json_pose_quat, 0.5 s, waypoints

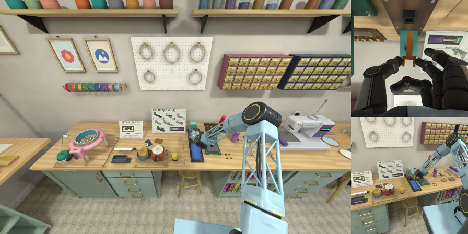R 914 117 149, 89 11 -44, -11 99 3, 31, tips 0 -29 177, 30 45 178, 0 25 179, -30 -25 119. Base. Camera 28 214 966, 80 9 -59, 12 -99 0
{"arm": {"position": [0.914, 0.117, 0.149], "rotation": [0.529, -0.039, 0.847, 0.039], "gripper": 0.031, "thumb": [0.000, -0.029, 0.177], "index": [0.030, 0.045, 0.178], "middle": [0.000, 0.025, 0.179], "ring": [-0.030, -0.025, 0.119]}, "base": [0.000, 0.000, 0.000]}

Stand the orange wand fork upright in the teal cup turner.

{"arm": {"position": [0.918, 0.116, 0.134], "rotation": [0.532, -0.044, 0.845, 0.035], "gripper": 0.016, "thumb": [0.000, -0.019, 0.174], "middle": [0.000, 0.011, 0.174]}}
